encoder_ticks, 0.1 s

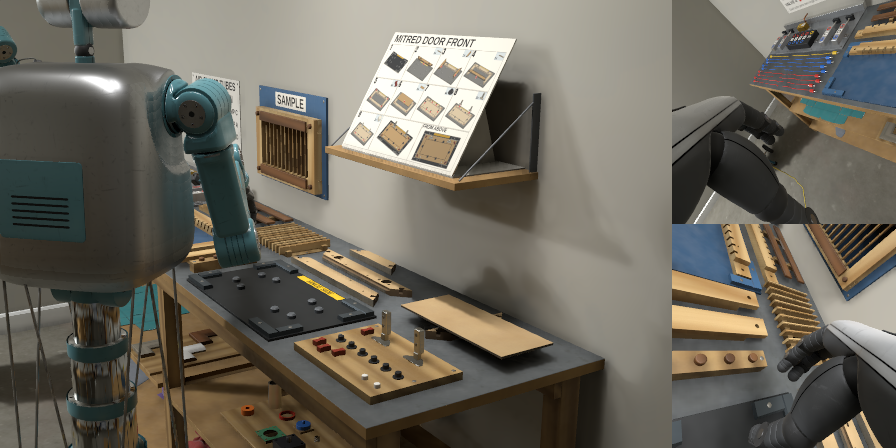R joints 12 9 -20 119 -4 -90 23, 441 -164 99, 0 0 -100, 100 -5 0, 61, tips 15 9 124, 21 85 125, 4 85 125. L joints 62 84 -33 133 72 -95 62, 382 381 362, 0 0 -100, -94 -34 0, 96, tips 15 12 123, 21 -106 124, 4 -106 125. Torso joints 420. Base. Camera -1521 -893 656, 94 23 -25, 24 -97 0
2181,2147,1825,3404,2008,1020,2314,61,15,9,124,21,85,125,4,85,125,2750,3006,1674,3557,2863,968,2749,96,15,12,123,21,-106,124,4,-106,125,420,0,0,2048

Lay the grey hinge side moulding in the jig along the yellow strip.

2173,2198,1863,3391,2024,1036,2367,61,15,8,124,21,84,125,4,85,125,2748,3010,1673,3557,2863,972,2748,96,15,12,123,21,-106,124,4,-106,125,421,0,0,2048
